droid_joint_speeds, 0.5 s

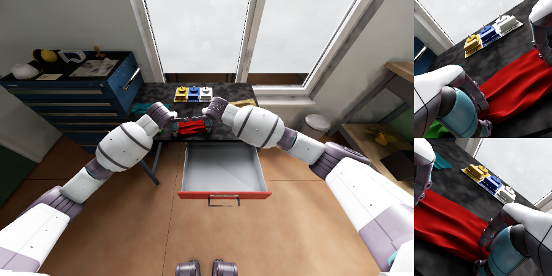R joints 76 30 -68 101 27 -74 56, 750 -4 821, 1 0 -100, 99 16 1, 27, tips 21 32 153, 30 80 154, 6 78 154. L joints 54 36 -40 111 19 -85 52, 718 181 821, 0 0 -100, -99 -16 0, 22, tips 21 -36 153, 30 -78 154, 6 -78 154. Torso joints 466. Base. Head 0 52. Camera 198 0 1418, 62 0 -79, 0 -100 0

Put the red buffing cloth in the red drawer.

[0.01, -0.01, 0.01, -0.04, 0.01, 0.01, -0.02, 0.93, 0.000, 0.015, 0.001, 0.000, -0.020, 0.001, 0.000, -0.016, 0.000, 0.02, -0.01, 0.00, -0.03, 0.01, 0.01, -0.02, 0.94, 0.000, -0.010, 0.001, 0.000, 0.013, 0.000, 0.000, 0.011, 0.000, 0.000, 0.000, 0.000, 0.000, 0.00, 0.00]
